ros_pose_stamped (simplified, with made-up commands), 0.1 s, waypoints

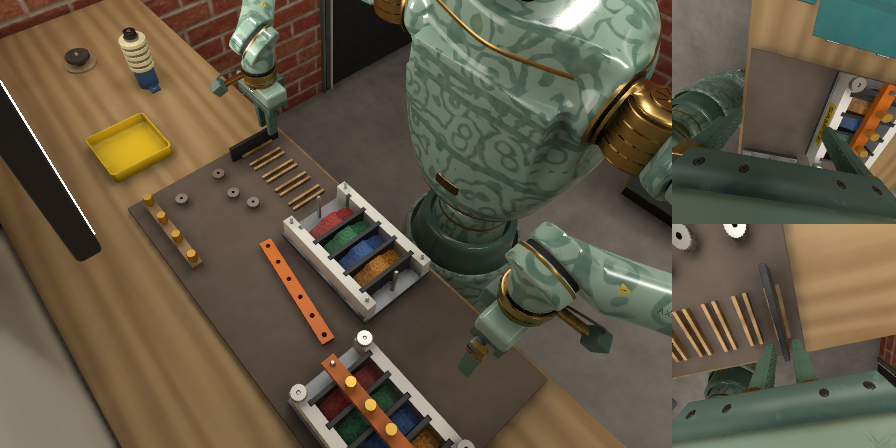R 346 -357 862, -1 0 -100, -1 -100 0, 23. L 403 283 956, 0 0 -100, 100 -1 0, 110. Base. Camera 737 325 1597, -37 -43 -82, -76 65 1
right_pose: {position: {x: 0.3458, y: -0.3568, z: 0.8619}, orientation: {x: -1.000, y: 0.005, z: 0.003, w: 0.001}}
right_gripper: {position: 0.0228}
left_pose: {position: {x: 0.4035, y: 0.2825, z: 0.9555}, orientation: {x: 0.710, y: 0.705, z: 0.000, w: 0.001}}
left_gripper: {position: 0.1100}
base: {forward: 0.0000, left: 0.0000, turn_left: 0.000}

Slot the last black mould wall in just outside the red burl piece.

right_pose: {position: {x: 0.3458, y: -0.3568, z: 0.8542}, orientation: {x: -1.000, y: 0.005, z: 0.000, w: 0.000}}
left_pose: {position: {x: 0.4036, y: 0.2825, z: 0.9548}, orientation: {x: 0.709, y: 0.705, z: 0.001, w: -0.001}}
base: {forward: 0.0000, left: 0.0001, turn_left: 0.001}
